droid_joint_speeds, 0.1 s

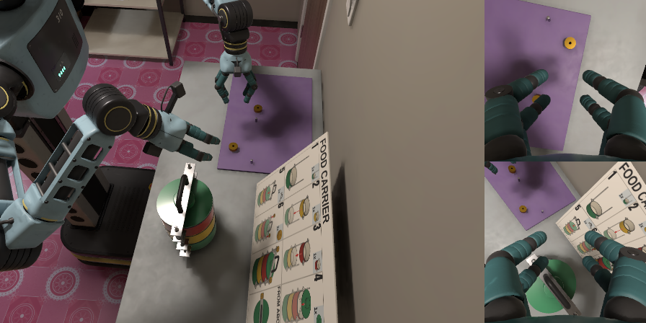R joints 47 64 -23 126 -103 85 -99, 490 -222 300, 55 32 -77, 75 -59 29, 44, tips 19 -30 131, 19 31 131, -19 31 131, -19 -31 131. L joints 91 29 -93 83 -81 74 -118, 533 54 159, 3 -27 -96, -99 -16 2, 40, tips 18 28 131, 19 -28 131, -19 -28 131, -19 28 131. Torso joints 691. Base. Camera 619 -664 916, -5 55 -83, 100 10 0

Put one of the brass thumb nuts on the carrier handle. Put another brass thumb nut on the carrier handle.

[0.30, -0.66, -0.79, -0.35, -0.29, 0.37, -0.50, 0.66, 0.000, 0.033, -0.004, 0.000, -0.042, -0.013, 0.000, -0.042, -0.013, 0.000, 0.051, -0.008, -0.13, -0.20, -0.21, -0.71, -0.18, 0.15, -0.27, 0.64, 0.000, 0.000, 0.000, 0.000, 0.000, 0.000, 0.000, 0.000, 0.000, 0.000, 0.000, 0.000, 0.000, 0.000, 0.000, 0.00]
